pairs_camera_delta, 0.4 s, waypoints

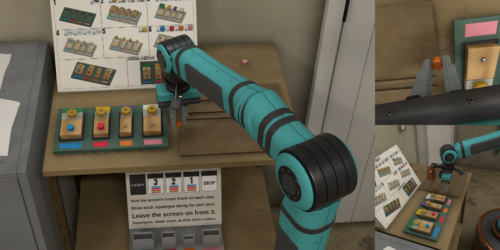R -24 -12 1691, 1 72 69, -98 13 -12, 17. Camera 1211, -1 -73 -69

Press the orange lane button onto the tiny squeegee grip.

position x=-115 y=-15 z=-15 rotation rx=-0.1 ry=-0.1 rz=+0.1 grip=-17
